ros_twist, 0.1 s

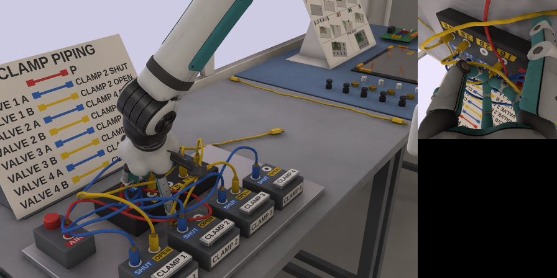R 593 311 95, 47 -39 -79, 65 76 0, 2, tips 0 -9 133, 102 -33 138, 5 7 133, -6 6 132, -102 -33 137. Base. Camera -2 843 558, 57 -69 -45, -77 -64 -1

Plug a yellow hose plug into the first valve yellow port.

twist: {linear: {x: -0.018, y: 0.021, z: 0.001}, angular: {x: 0.00, y: 0.00, z: 0.00}}
gripper: {position: 0.000}
thumb: {thumb_x: 0.000, thumb_y: 0.000, thumb_z: 0.000}
index: {index_x: 0.000, index_y: 0.000, index_z: 0.000}
middle: {middle_x: 0.000, middle_y: 0.000, middle_z: 0.000}
ring: {ring_x: 0.000, ring_y: 0.000, ring_z: 0.000}
little: {little_x: -0.015, little_y: 0.005, little_z: -0.010}
cmd_vel: {linear: {x: 0.000, y: 0.000}, angular: {z: 0.00}}
